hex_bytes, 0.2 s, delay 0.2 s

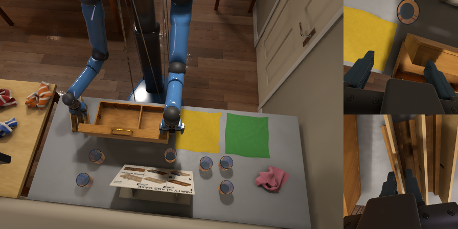R -579 1382 584, 0 100 1, -96 0 -27, 19. L 0 1149 388, 0 100 0, -100 0 -1, 94. Base. Camera 2255, 0 92 39, 100 0 0

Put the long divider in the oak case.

7FC807806800800800CC5800800800800800800000800800800
